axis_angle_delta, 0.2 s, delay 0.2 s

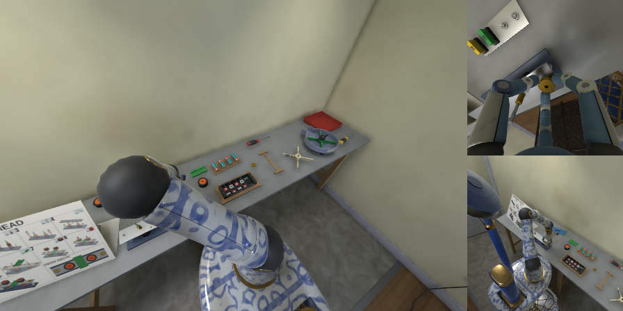R 410 182 94, 0 8 -100, -92 -40 -4, 26, tips 0 -20 146, 19 10 147, -19 11 146. Base. Camera 9 113 803, 59 -32 -74, -48 -88 0

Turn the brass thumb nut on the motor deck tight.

position: -0.1 0.0 0.0; rotation: 0.00 -0.07 1.00 16.3; gripper: 3.0; thumb: 0.0 -0.4 0.0; index: 0.0 0.1 -0.1; middle: -0.2 0.1 0.0
